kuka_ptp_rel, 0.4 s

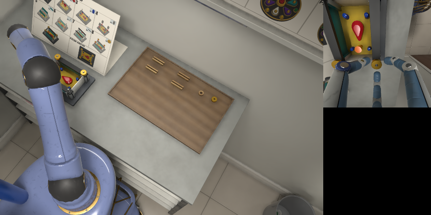R joints -41 42 22 86 -18 55 -81, 361 432 943, 0 0 -100, -85 52 -1, 38, tips 0 -27 147, 23 13 146, -24 13 147. Torso joints 563. Base. Camera 39 -266 2079, 38 15 -91, 53 -85 7

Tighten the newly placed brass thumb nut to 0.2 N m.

PTP_REL {A1 7.09, A2 2.63, A3 11.10, A4 -0.14, A5 -9.04, A6 2.37, A7 -41.11}
